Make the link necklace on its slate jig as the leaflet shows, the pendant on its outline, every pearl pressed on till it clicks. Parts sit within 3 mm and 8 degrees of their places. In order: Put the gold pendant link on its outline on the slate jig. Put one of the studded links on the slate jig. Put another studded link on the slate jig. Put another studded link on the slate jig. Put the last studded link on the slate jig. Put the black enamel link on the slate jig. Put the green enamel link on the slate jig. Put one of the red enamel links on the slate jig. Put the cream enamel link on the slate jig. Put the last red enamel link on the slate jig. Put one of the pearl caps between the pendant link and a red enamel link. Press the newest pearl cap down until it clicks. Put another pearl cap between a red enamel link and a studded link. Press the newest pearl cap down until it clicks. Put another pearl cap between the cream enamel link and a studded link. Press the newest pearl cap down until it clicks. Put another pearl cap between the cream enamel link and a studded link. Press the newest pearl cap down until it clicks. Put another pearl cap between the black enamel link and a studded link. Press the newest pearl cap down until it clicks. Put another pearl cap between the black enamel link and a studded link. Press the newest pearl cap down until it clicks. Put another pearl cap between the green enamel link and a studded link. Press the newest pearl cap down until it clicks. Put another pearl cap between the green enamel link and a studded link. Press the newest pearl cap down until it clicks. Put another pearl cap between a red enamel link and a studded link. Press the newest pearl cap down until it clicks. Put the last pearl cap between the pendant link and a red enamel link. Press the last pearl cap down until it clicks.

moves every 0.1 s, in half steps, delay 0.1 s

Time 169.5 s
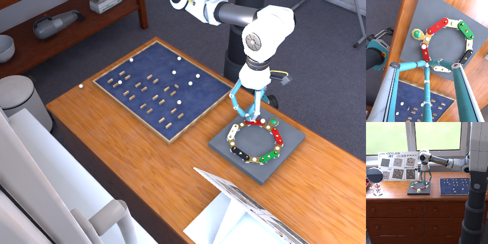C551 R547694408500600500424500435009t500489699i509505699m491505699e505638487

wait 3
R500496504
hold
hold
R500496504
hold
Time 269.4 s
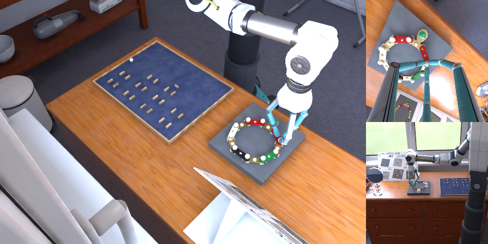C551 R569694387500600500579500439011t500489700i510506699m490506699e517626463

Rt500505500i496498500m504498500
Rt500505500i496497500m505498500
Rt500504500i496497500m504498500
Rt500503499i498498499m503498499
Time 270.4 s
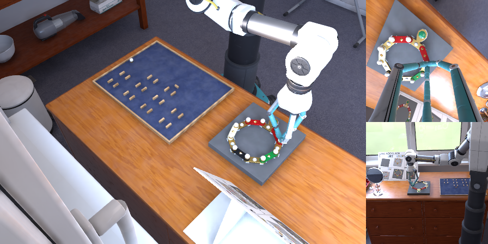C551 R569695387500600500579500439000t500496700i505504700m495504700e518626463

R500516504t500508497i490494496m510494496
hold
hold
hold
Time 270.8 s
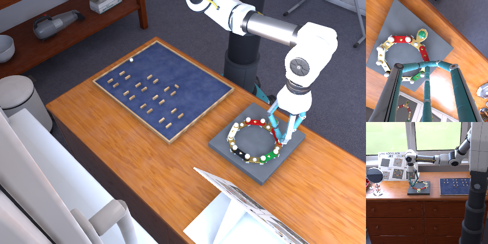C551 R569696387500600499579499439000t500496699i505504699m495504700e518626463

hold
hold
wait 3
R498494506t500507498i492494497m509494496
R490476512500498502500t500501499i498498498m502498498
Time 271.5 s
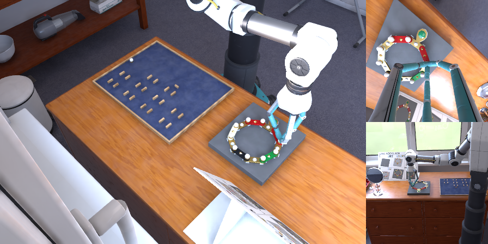C551 R569696387500600499579499439000t500496699i505504699m495504700e518626463

R461470531500492502500t500492500i506502499m494502499
R429472551500486500500t500488500i509505500m490505500
R403484570500482500500i509505501
R393490576502480500500i505503501
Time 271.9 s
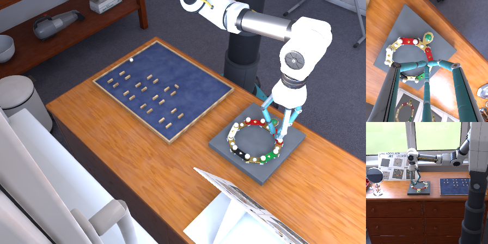C551 R564692391500600499581500442010t500488699i510506699m490506699e511628466

R391496578502480500500m499501500e389508566
R391496580502478500500
R391498580500478500500
R391496582500476502500
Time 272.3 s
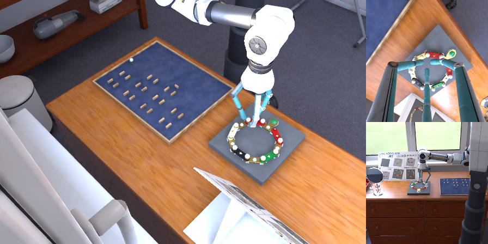C551 R545692403500600499588499452021t500483699i514508700m485508700e491630478

R393498582502476502500
R395498582502476502500
R395498584502476500500
R395496586502476500500e395446582
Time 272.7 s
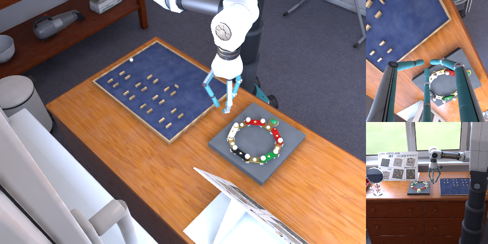C551 R527692417500600499594500465021t500483699i514508700m486509700e471625490

R395496586500476500500
R397496588500476502500
R399498588500476502500
R401498590502476502500e424424593
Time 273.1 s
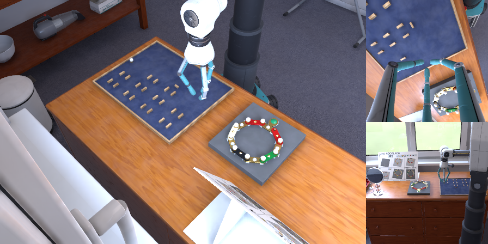C551 R508692431500600499598500478021t500483699i514508700m486509700e454615505

R401498590502476500500e436426599
R402496592502476500500e448428607
R402496592500476502500
R404496594500476502500e478446622
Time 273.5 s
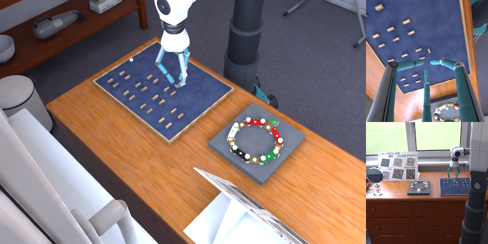C551 R491692447501600500600499493021t500483699i514508700m486509700e442603522

R404498594500476502500e508478640
R404498596500476502500e539504651
R406498596500478502500e561518651
R408498598500478502500e572520643
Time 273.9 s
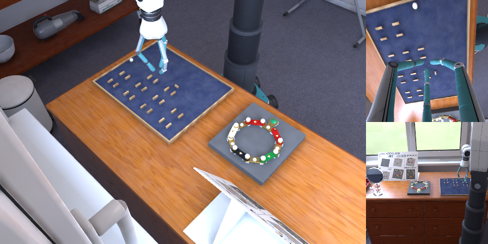C551 R477691460501600500600499505021t500483699i514508700m486509700e442597546

R408500598500478502500e580522627
R410504596500478502500e586524611
R419514585500480502500e583530585
R433526571502484504500e579538559
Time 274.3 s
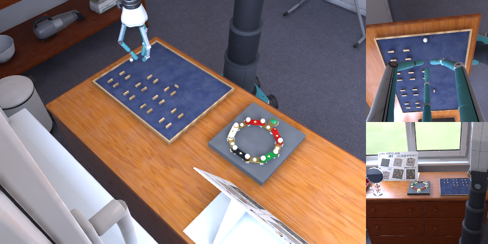C551 R458692479501600499598499520021t500483699i514508700m486509700e455600569

R457536547502488504500e568546529
R478538524e556550507
R494526508e536538497
hold
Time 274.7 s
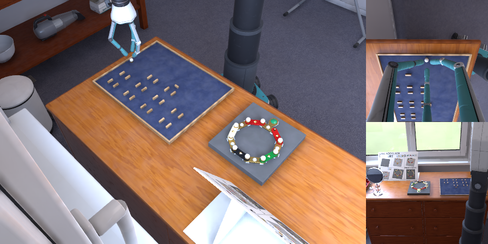C551 R449697488500600500596500527021t500483699i514508700m486509699e468607577

R502502500
R504500500500500500500
hold
hold
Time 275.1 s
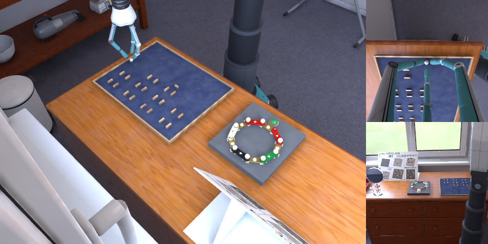C551 R449699489500600500596500528021t500483699i514508700m486509699e470610577

R504506496
R504516494
R504520492
R504520494
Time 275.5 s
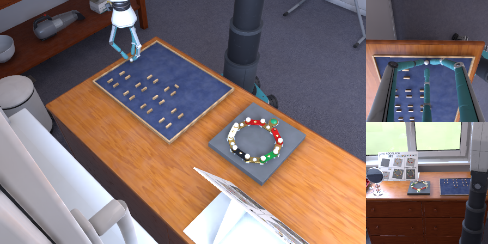C551 R449701488500600500596500528021t500483699i514508700m486509699e470610577

R504516498
R504512500
R502506500500500500500
hold
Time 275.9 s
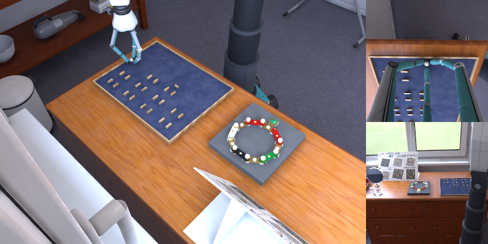C551 R449704488500600500596500528021t500483699i514508700m486509699e471611576

hold
Rt500502500i498498500m502498500
Rt500505500i496497500m504497500
Ri495497500
Rt500505500i495498500m505498500
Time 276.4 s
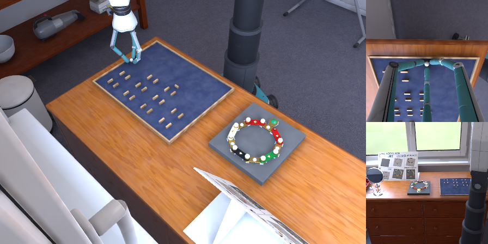C551 R449704488500600500596500528016t500486699i513507700m487507700e471612576

Rt500501500i499500500m504498500
Rm501500500
Rt500505498i493495497m505497497
Rt500509497i487492495m510494496
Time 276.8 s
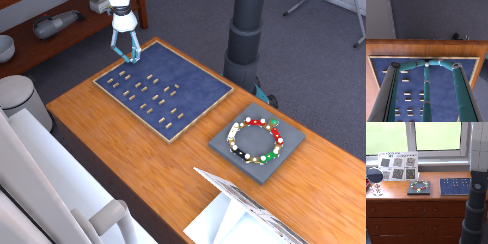C551 R449704488500600500596500528012t500488700i511507700m490506700e471611576

R504496500m510494496
R504478498e498500498
R508458494i489494496e510510496
R526438474e516526484
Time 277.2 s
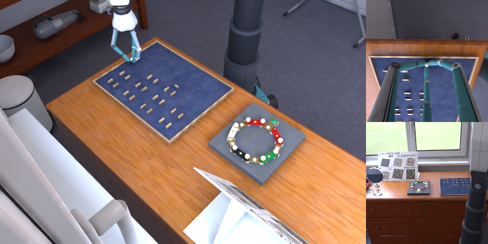C551 R449702488500600500596500528009t500489699i509506700m491505699e471611576

R549432451e509536464
R571442427e497542442
R587462411e477538422
R594480402
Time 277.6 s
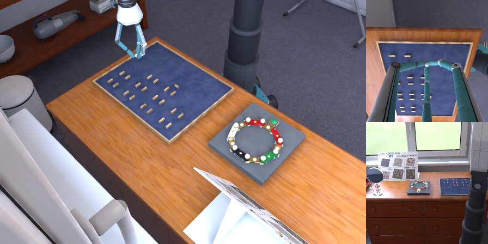C551 R458692479500600499596500528009t500489699i509506700m491505699e473616572

R598490400
R600496400
R600496402e508550390
R602498404500500498500i490493496m510495496e518550390
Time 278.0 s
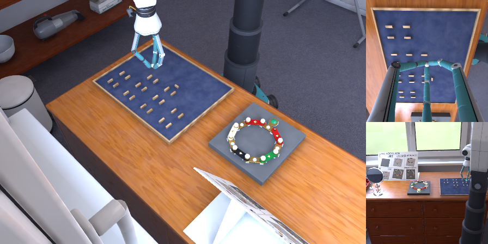C551 R474691462500600500596500528009t500489699i509506700m491505699e470624556

R604496404e526548388
R606498408e532544387
R609496410e534536387
R611498412e530526387
